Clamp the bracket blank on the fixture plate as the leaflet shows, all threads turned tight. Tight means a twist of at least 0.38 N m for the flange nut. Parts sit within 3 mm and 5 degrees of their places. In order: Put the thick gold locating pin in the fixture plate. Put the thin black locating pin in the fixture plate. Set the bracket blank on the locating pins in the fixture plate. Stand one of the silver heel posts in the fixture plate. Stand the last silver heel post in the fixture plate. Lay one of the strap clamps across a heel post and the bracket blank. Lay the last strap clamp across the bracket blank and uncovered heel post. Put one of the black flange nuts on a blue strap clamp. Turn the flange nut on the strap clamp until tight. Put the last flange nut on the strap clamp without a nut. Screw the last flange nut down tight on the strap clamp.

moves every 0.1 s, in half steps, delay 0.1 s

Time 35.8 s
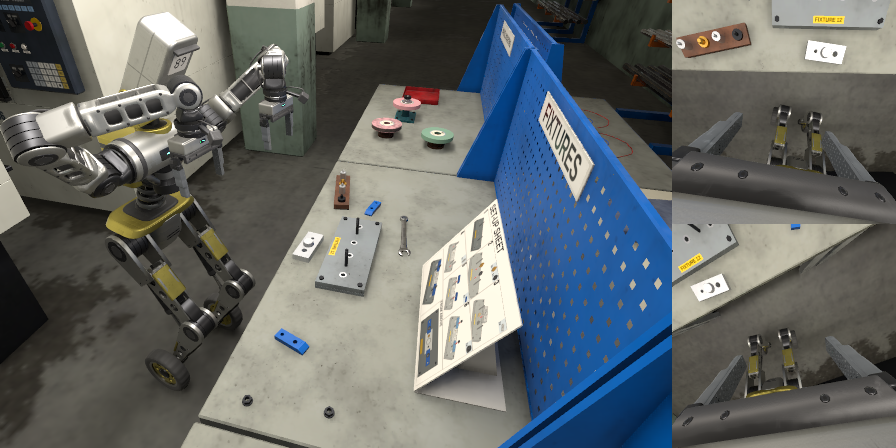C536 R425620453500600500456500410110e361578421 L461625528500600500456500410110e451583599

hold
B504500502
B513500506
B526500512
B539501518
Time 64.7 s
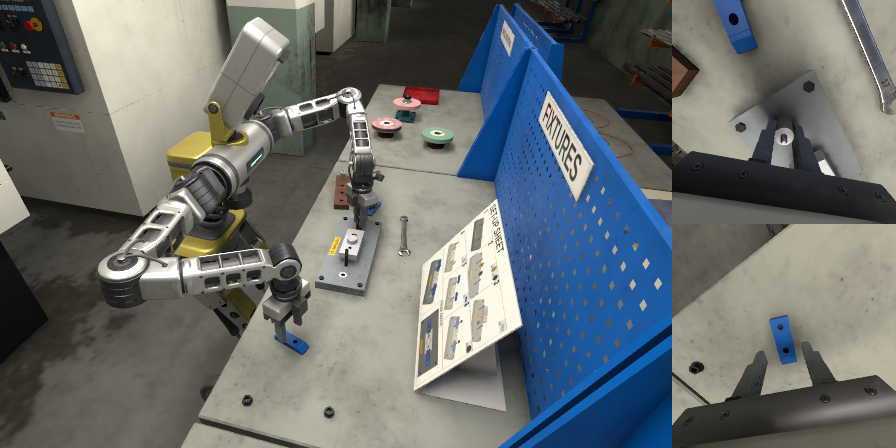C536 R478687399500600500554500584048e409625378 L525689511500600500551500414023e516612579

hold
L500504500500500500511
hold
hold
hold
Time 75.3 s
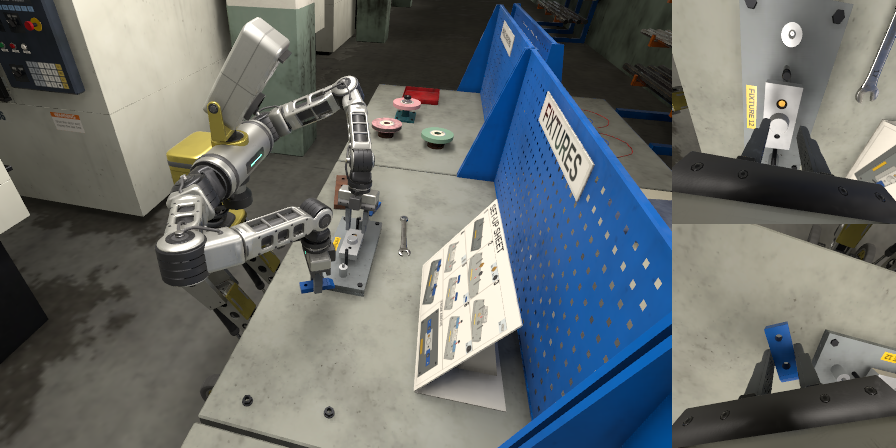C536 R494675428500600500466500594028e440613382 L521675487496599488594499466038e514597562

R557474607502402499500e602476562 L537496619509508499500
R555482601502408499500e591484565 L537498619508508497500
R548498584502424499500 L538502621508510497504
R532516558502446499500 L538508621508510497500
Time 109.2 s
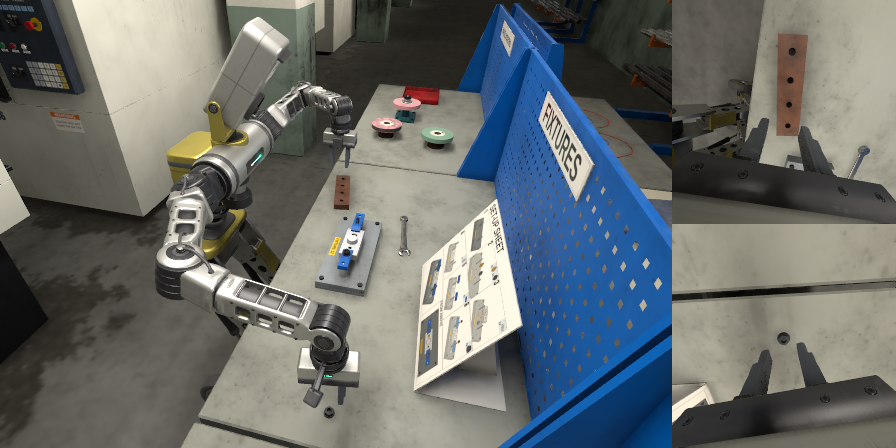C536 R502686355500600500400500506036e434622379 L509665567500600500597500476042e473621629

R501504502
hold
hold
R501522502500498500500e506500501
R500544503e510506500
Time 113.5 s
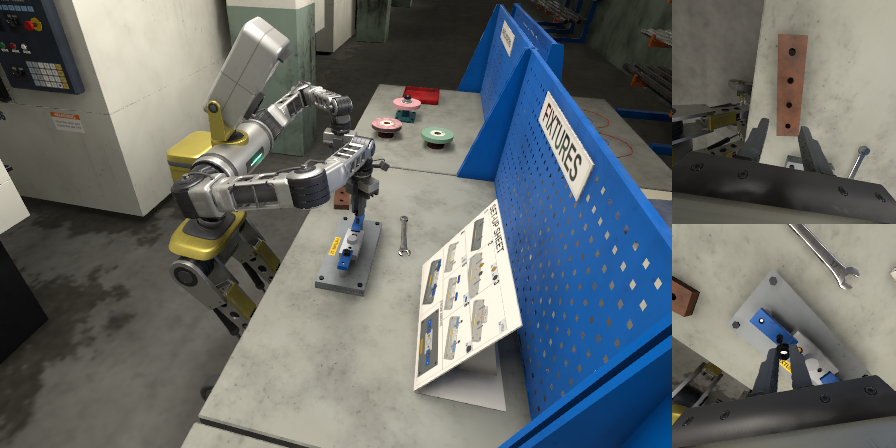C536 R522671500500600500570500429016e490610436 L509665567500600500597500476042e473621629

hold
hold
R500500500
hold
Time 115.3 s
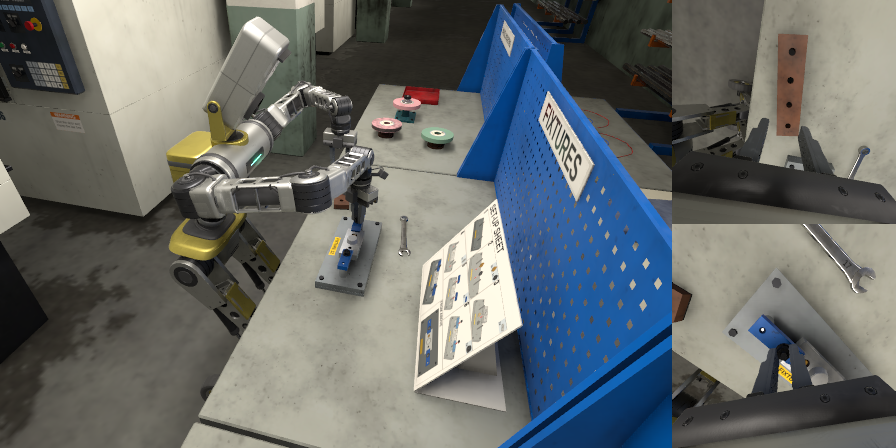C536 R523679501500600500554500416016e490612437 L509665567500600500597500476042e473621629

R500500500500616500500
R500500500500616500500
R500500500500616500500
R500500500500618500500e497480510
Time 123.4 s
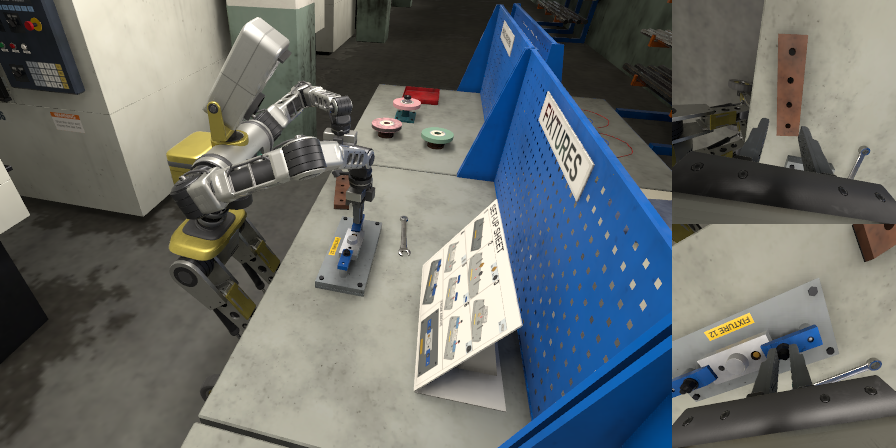C536 R523679501500600500558500581016e486595446 L509665567500600500597500476042e473621628

R500500500500620500500
R500500500500620500500
R500500500500614500500
R500500500500580500500
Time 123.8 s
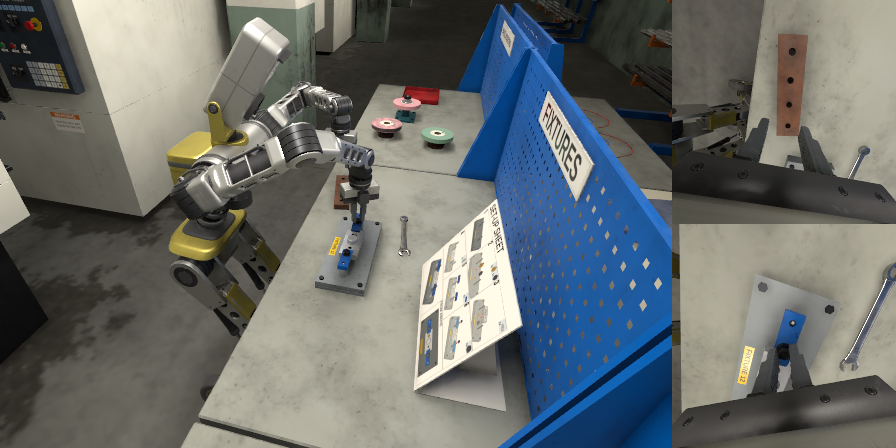C536 R523679501500600500598500518016e484592449 L509665567500600500597500476042e473621628

R500500500500542500510
R500500500500516500500
hold
hold
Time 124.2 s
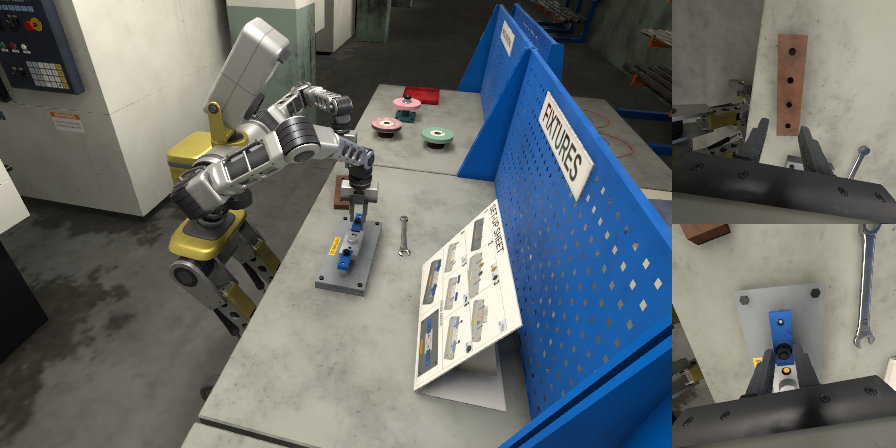C536 R523679501500600500599500489026e483589452 L509665567500600500597500476042e473621628

R500500500500492500500
R500500500500452500500
R500500500500406500500
R500500500500384500500
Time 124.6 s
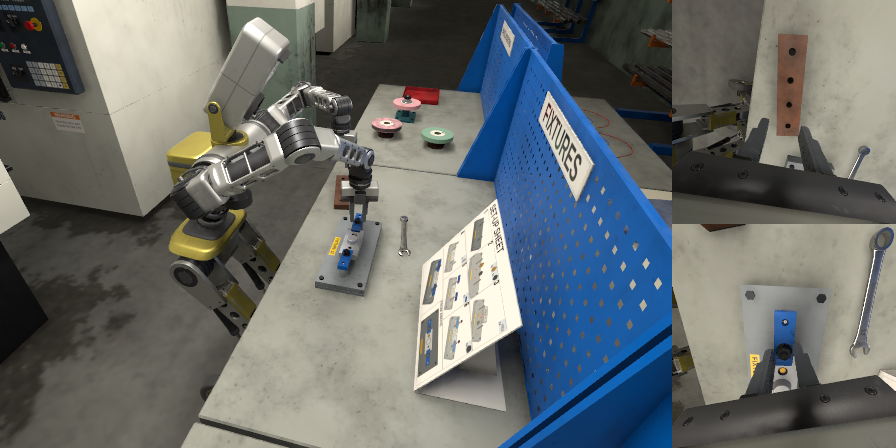C536 R523679501500600500597500523026e484591449 L509665567500600500597500476042e473621629

R500500500500380500500
R500500500500380500500
R500500500500380500500
R502500499500380500500e508520487
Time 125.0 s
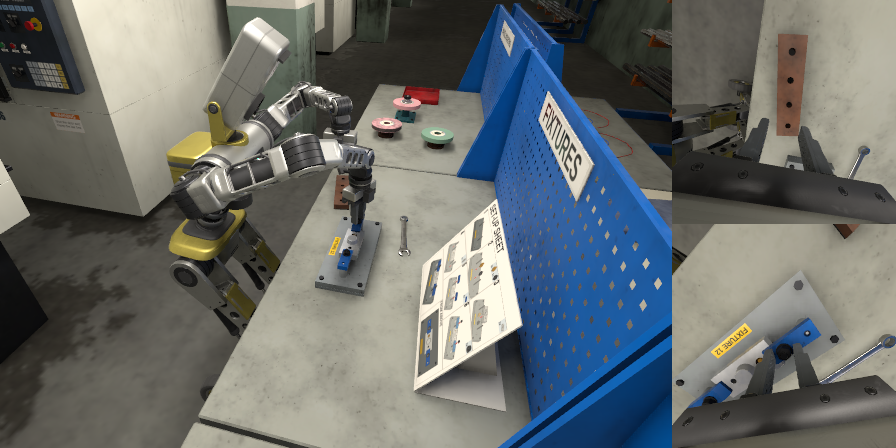C536 R523679501500600500554500584026e486596445 L509665567500600500597500476042e473621629

R500500500500380500500
R500500500500380500500
R500502500500380500500
R500500500500380500500
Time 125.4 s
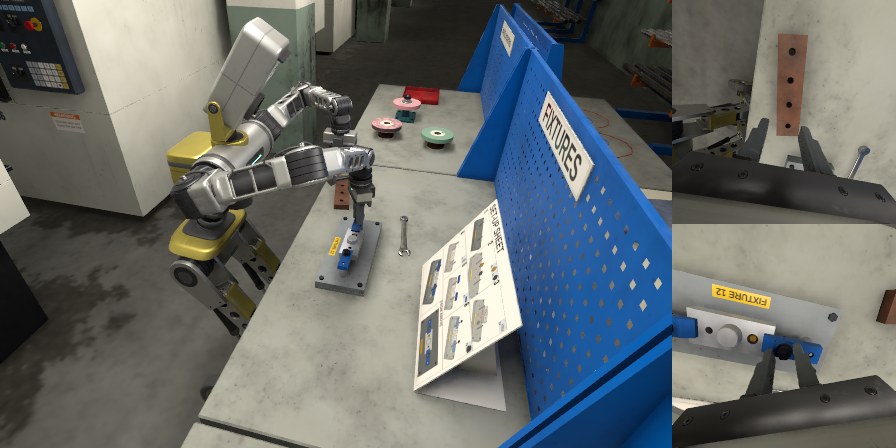C536 R523679501500600500469500595026e488601442 L509665567500600500597500476042e473621629

R500500500500380500500
R500500500500380500500
R500500500500380500500e504516492
R500500500500380500500
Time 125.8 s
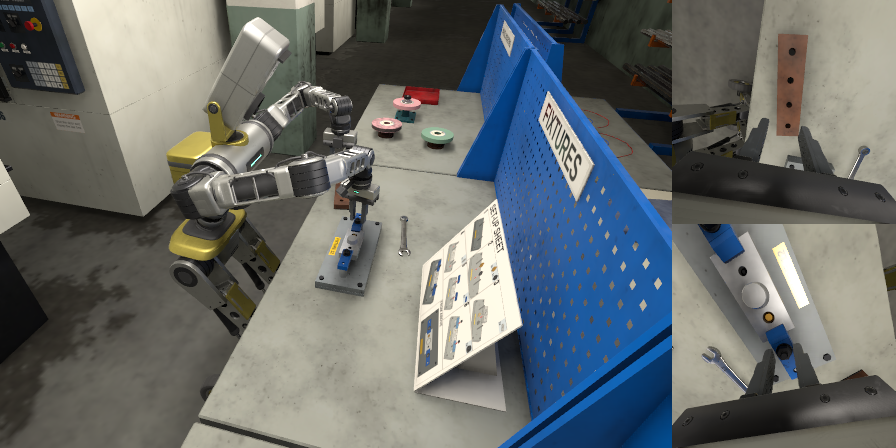C536 R523679501500600500407500537026e489606440 L509665567500600500597500476042e473621629

R500500500500380500500
R500502500500380500500
R500500500500378500500
R498500501500378500500
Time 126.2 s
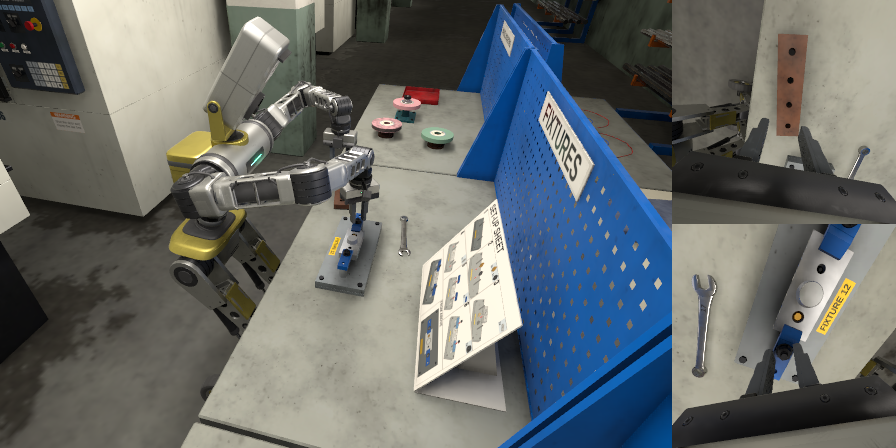C536 R523679501500600500419500442026e490611438 L509665567500600500597500476042e473621629

R500500500500380500500e500508497
R500500500500380500500
R500500500500380500500
R500500500500380500500
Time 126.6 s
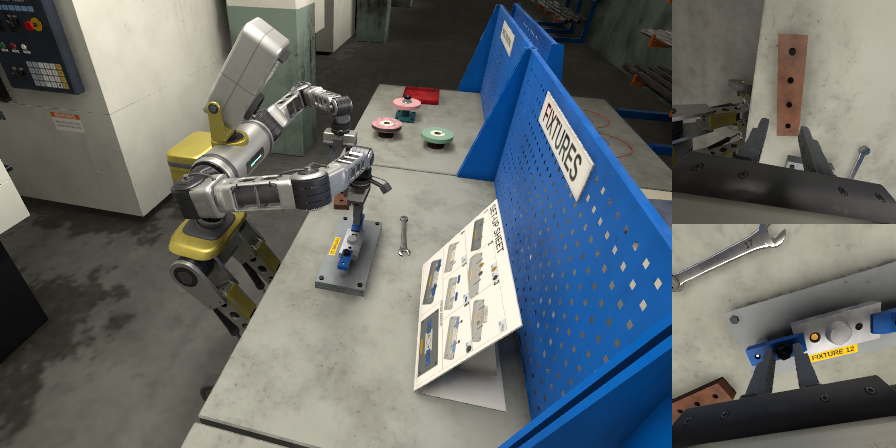C536 R523679501500600500482500402026e490613437 L509665567500600500597500476042e473621629

R500500500500386500500
R500500500500420500500
R500500500498458501474
R500500500498484501500
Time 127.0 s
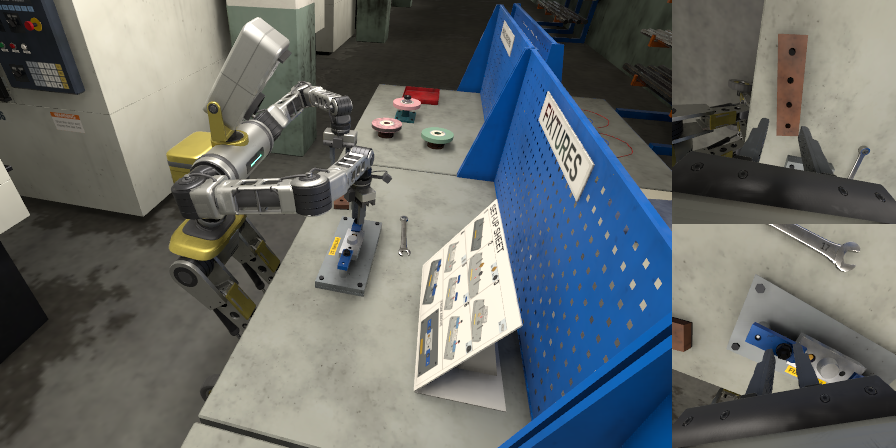C536 R523679501500600500549500413026e491616437 L509665567500600500597500476042e473621629

R500502500500494500500
R500502500
hold
hold
R500502500500550500500
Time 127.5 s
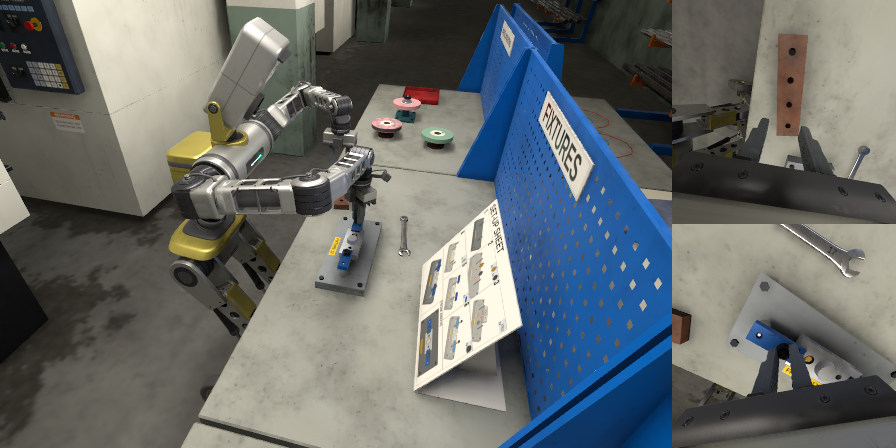C536 R523679501500600500553500415016e491616437 L509665567500600500597500476042e473621629

R500502500500600500500e499484506
R500502500500620500500
R500502500500620500500
R500502500500620500500
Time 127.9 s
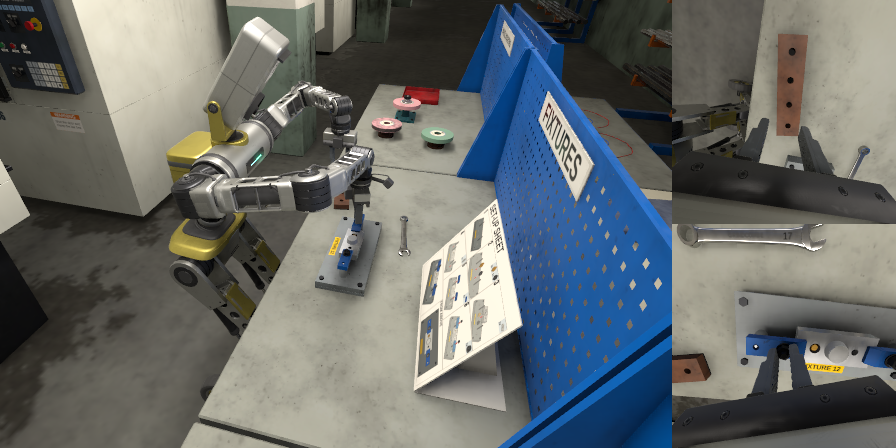C536 R523679501500600500498500400016e491613437 L509665567500600500597500476042e473621628

R500502500500620500500
R500502500500620500500
R500502500500620500500
R500502500500620500500e495480504
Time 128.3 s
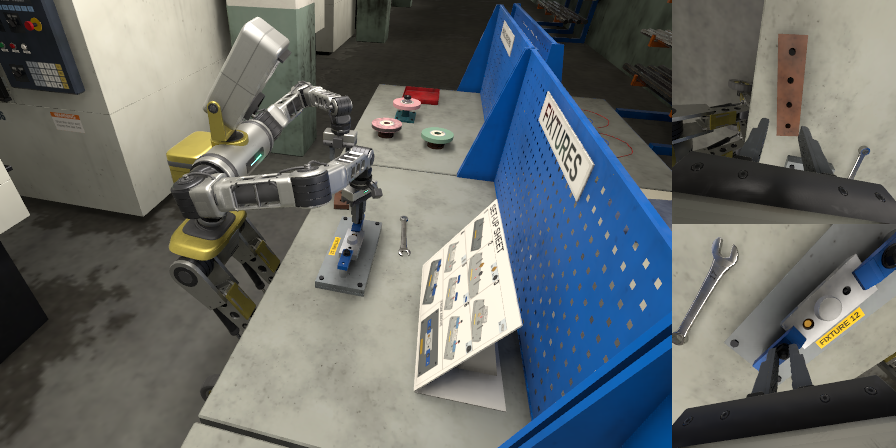C536 R523679501500600500416500446016e490610438 L509665567500600500597500476042e473621629

R500502500500620500500
R500502500500622500500
R500502500500622500500
R500502500500620500500e494476509
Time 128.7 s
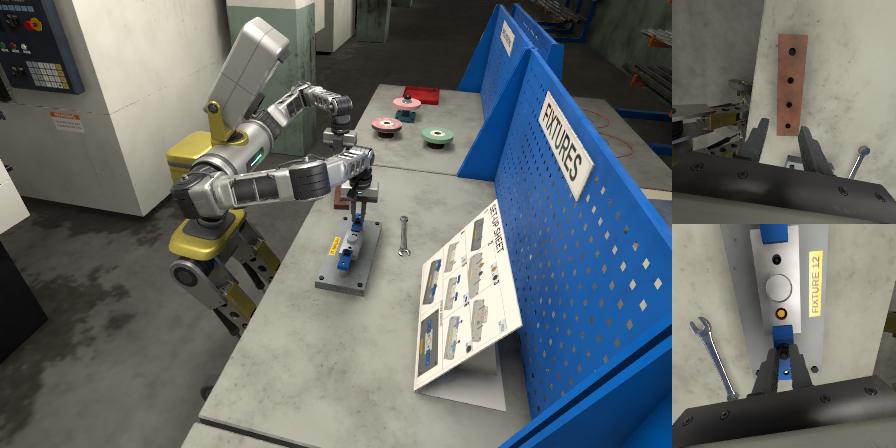C536 R523679501500600500402500521016e489607439 L509665567500600500597500476042e473621629

R500502500500620500500
R500502500500620500500
R500502500500620500500
R500502500500620500500
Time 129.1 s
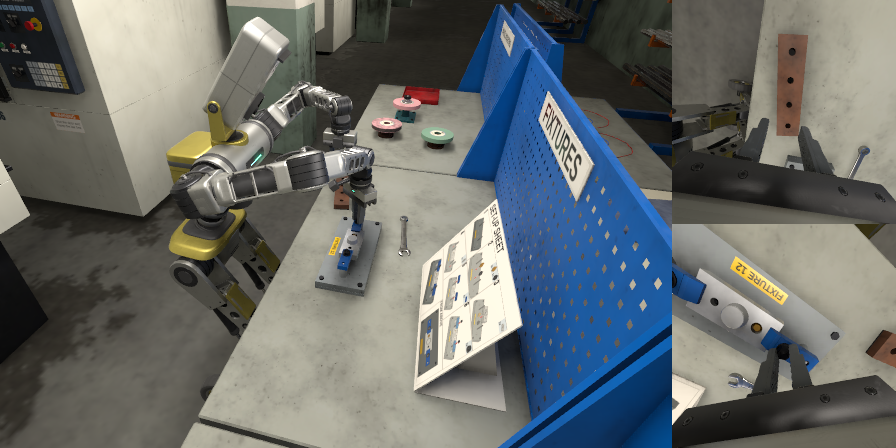C536 R523679501500600500454500589016e488603441 L509665567500600500597500476042e473621629

R500502500500620500500
R500502500500620500500
R500502500500620500500e490472520
R500502500500622500500
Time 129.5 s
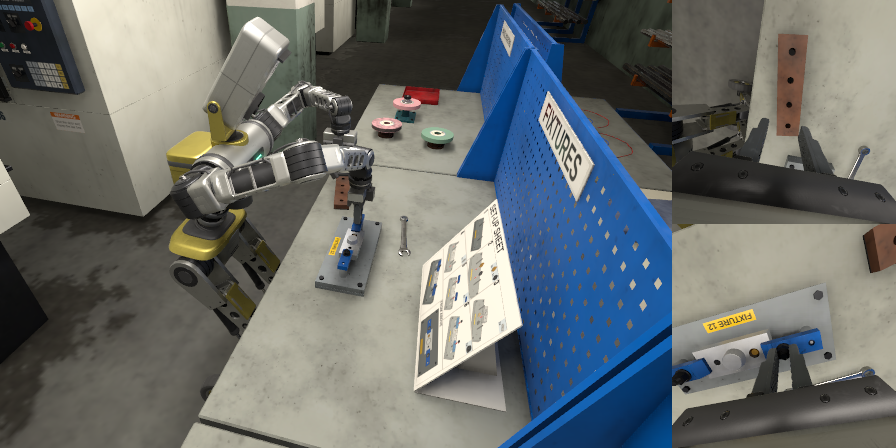C536 R523679501500600500549500587016e486597445 L509665567500600500597500476042e473621629

R500502500500622500500
R500502500500620500500
R500500500500612500500
R500500500500580500500
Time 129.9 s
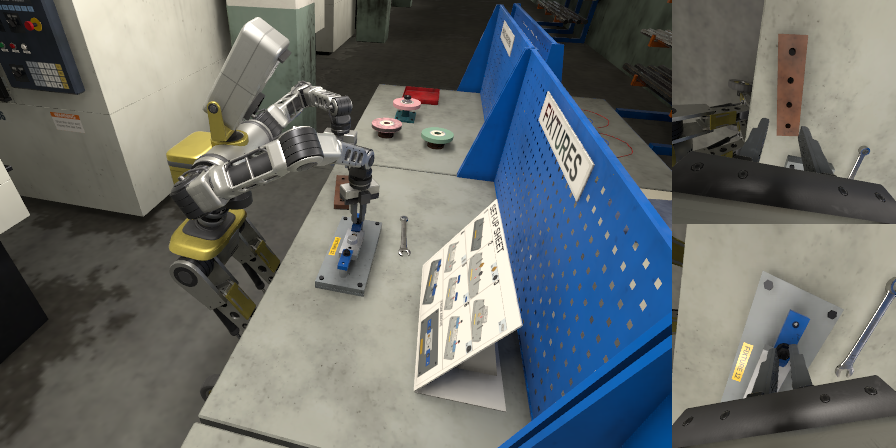C536 R523679501500600500596500528016e485592449 L509665567500600500597500476042e473621629

R500500500500542500510
R500500500500516500500
hold
hold
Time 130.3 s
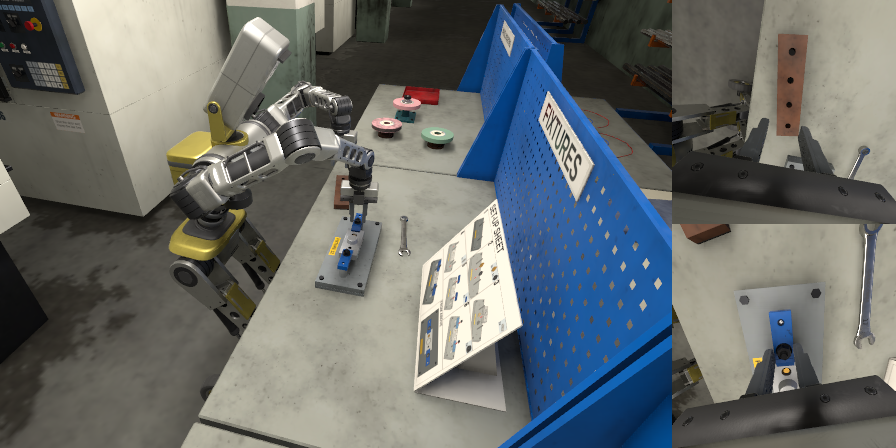C536 R523679501500600500599500489026e483590451 L509665567500600500597500476042e473621629

R500500500500492500500
R500500500500450500500
R500500500500406500500
R500500500500384500500
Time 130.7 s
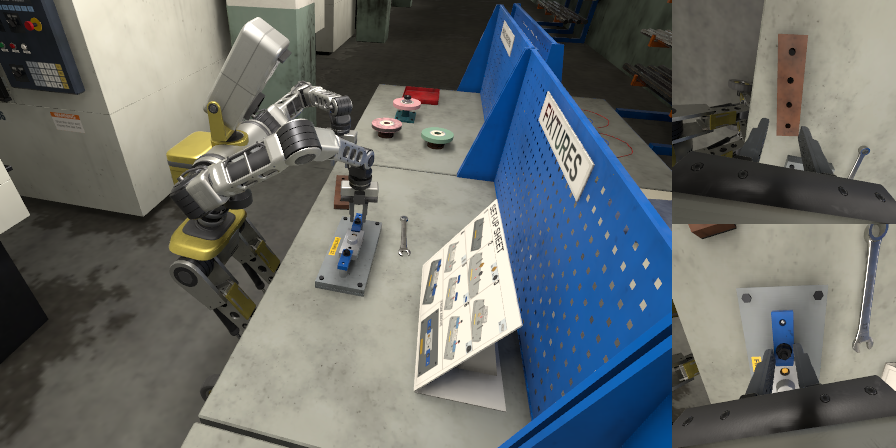C536 R523679501500600500599500513026e485592449 L509665567500600500597500476042e473621629

R500500500500380500500
R502500499500378500500
R500502500500378500500e508522484
R500500500500380500500
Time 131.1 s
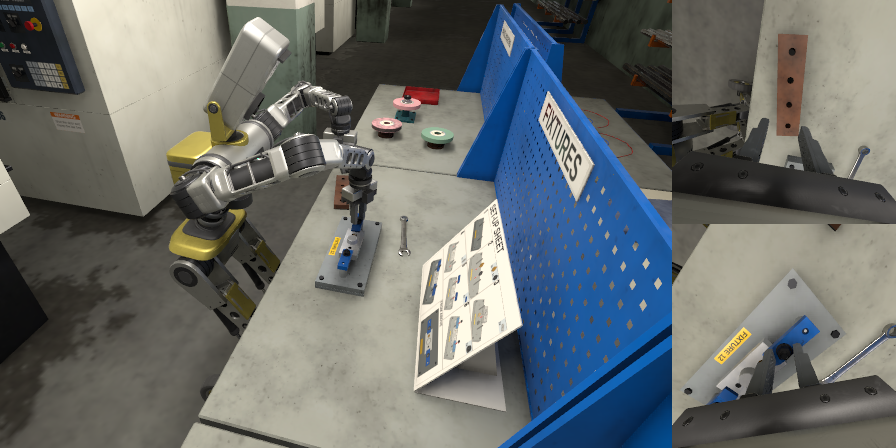C536 R523679501500600500553500585026e487598444 L509665567500600500597500476042e473621629

R500500500500380500500
R500500500500378500500
R500500500500378500500
R500500500500378500500
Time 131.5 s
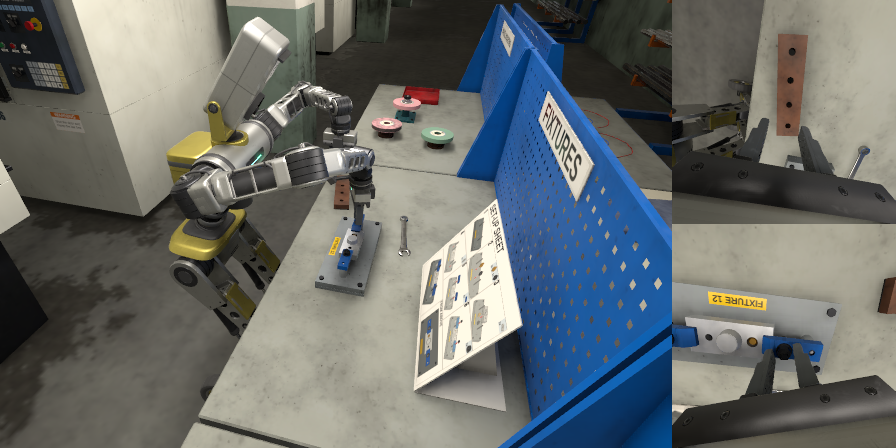C536 R523679501500600500478500598026e488602442 L509665567500600500597500476042e473621629

R500500500500380500500
R500502500502380499500e504516492
R500502500500386500492
R500500500500418500500
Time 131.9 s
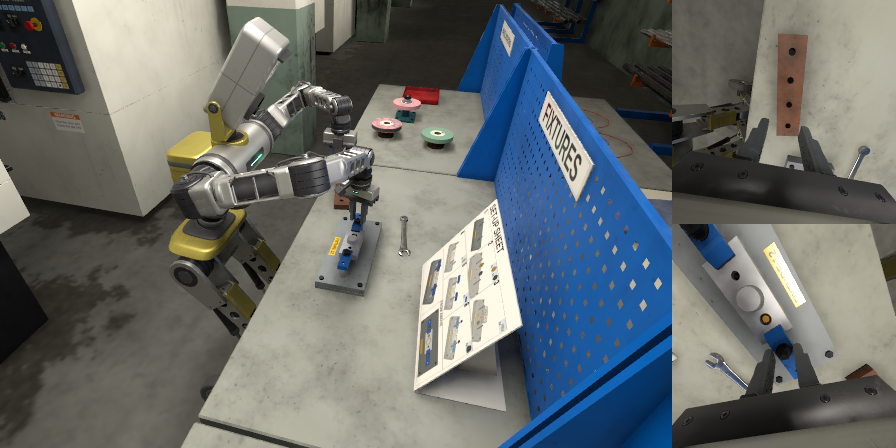C536 R523679501500600500411500545026e489606440 L509665567500600500597500476042e473621629

R500500500500456500500
R500504500500484500500
R500506500500496500482
R500506500
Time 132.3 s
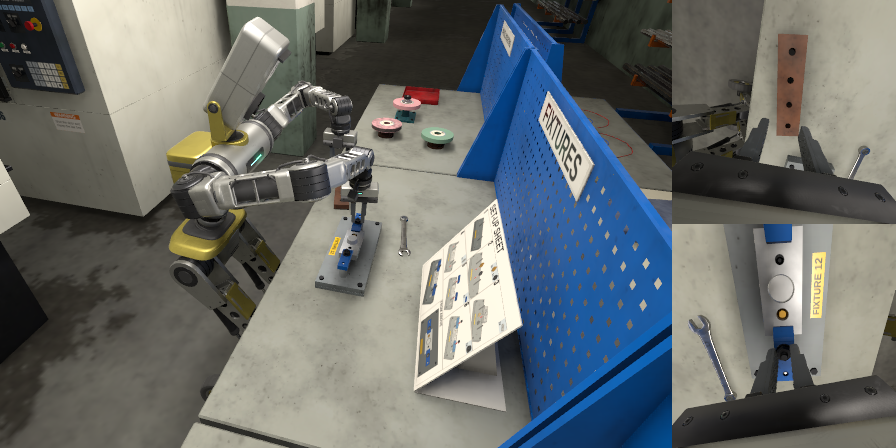C536 R523679501500600500400500506018e490608439 L509665567500600500597500476042e473621629

R500506500500508500500
R500508500500548500500
R500510500500590500500
R500514500500610500500
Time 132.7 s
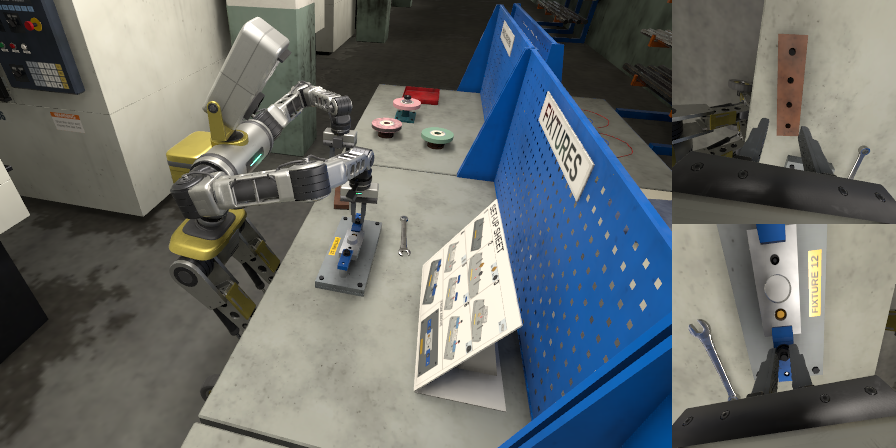C536 R523679501500600500404500528016e489607439 L509665567500600500597500476042e473621629

R500516500500614500500e497484512
R500518500500616500500
R500522500500616500500
R500524500500616500500
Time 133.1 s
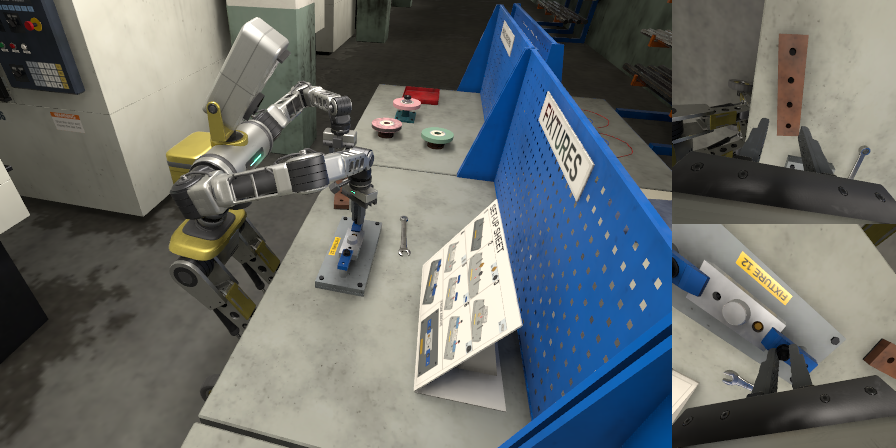C536 R523680501501600500455500589016e488603441 L508665567500600500597500476042e473621628

R500524500501616502500
R500526500500616503500
R500528500500616503500
R500528500501616502500e496484522
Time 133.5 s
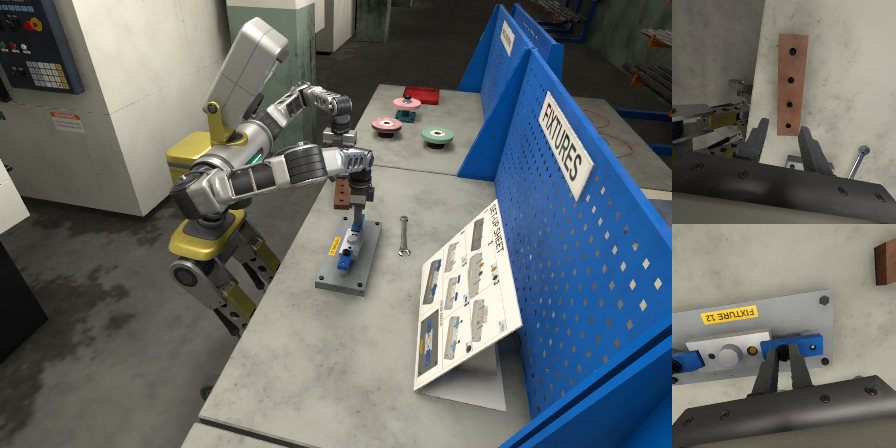C536 R523680501501600500526500597016e488600443 L508664567500600500597500476042e473621628

R500528500501616502500
R500528500500616500500
R500528500500610500500
R500528500501582502500
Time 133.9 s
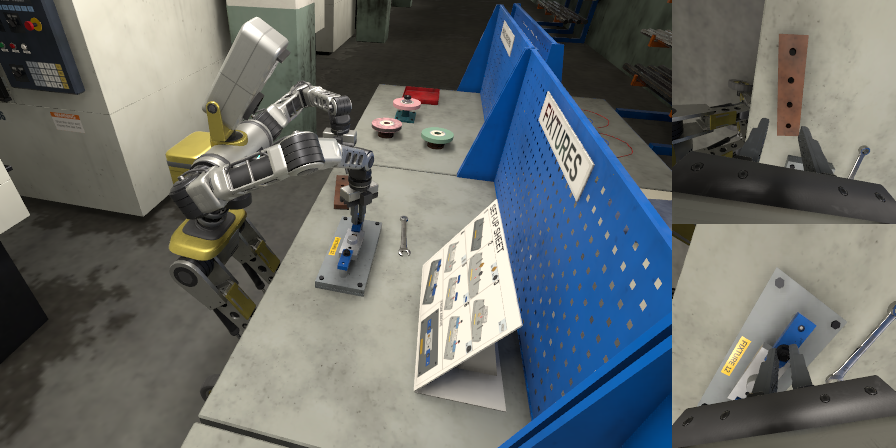C536 R523680501501600500592499538016e485594448 L508664567500600500597500476042e473621628

R500528500500548503500
R500528503501522502500
hold
hold
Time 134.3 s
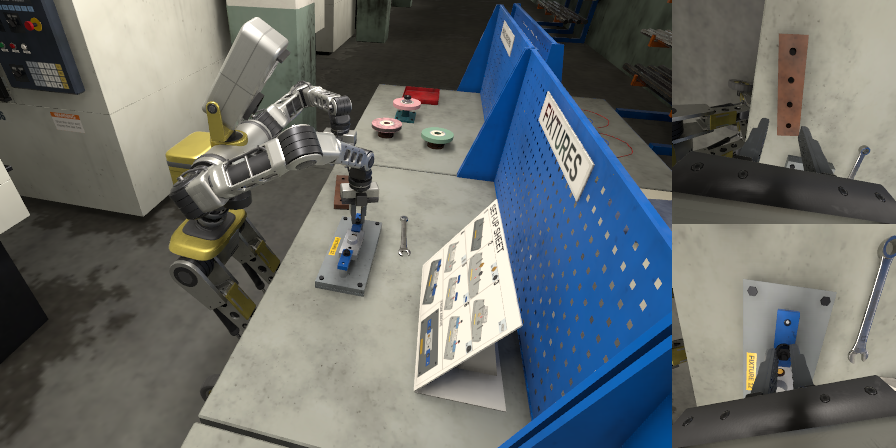C536 R523680501500600500599500511017e485593449 L508664566500600500597500476042e473621628

R500512503500504500510
R500496503
R498466501500504500500
R496436501
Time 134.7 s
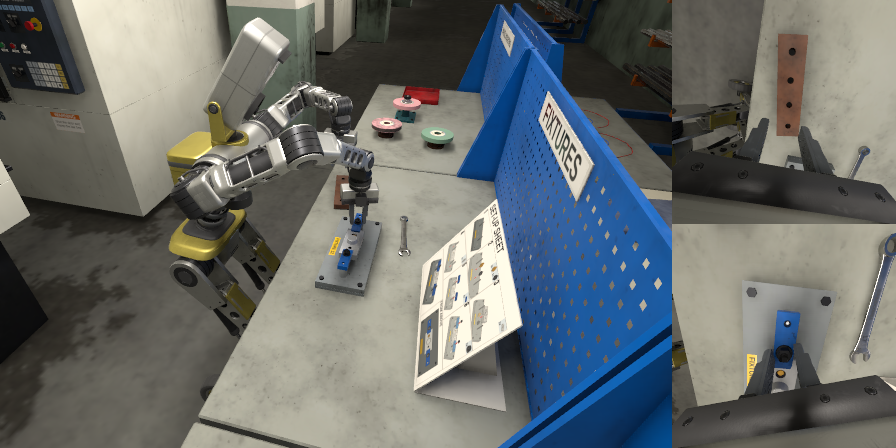C536 R523680501500600500600500510027e485592449 L509665567500600500597500476042e473621629

R484414505
R469404508500500500508
R458414510
R454434511501500502504
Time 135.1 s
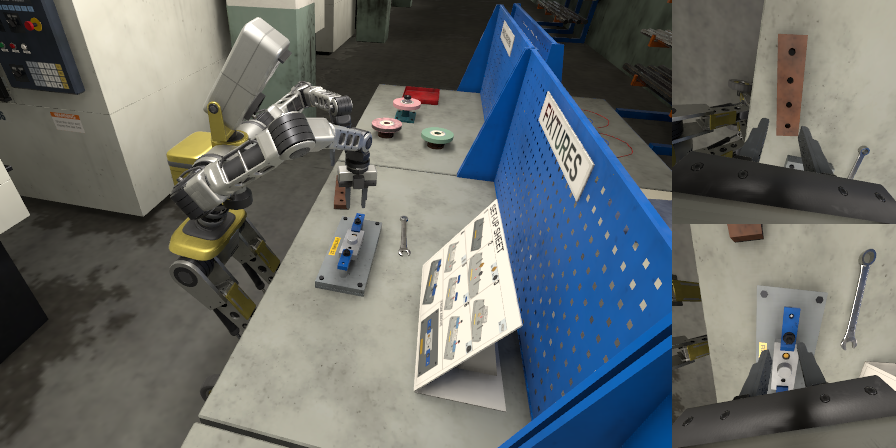C536 R519663502501600500600499508035e479584447 L509665567500600500597500476042e473621629

R460456509
R473470507
R485486503
R496496501
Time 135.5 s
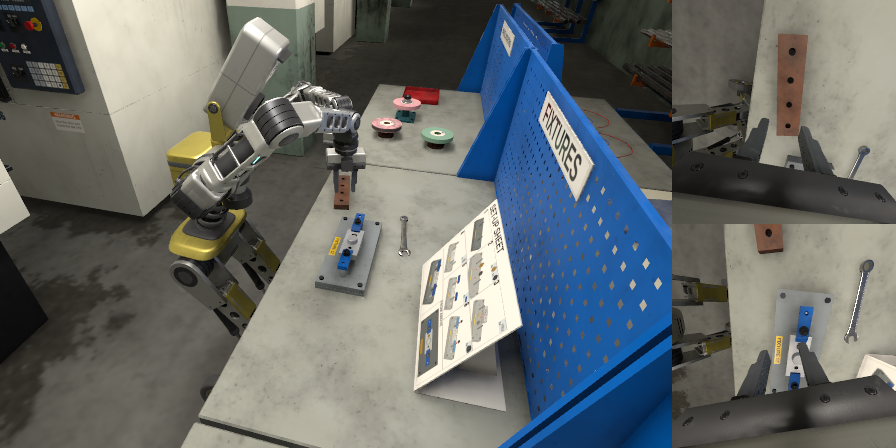C536 R511652504500600501600500508039e473577446 L509665567500600500597500476042e473621628

hold
hold
hold
hold
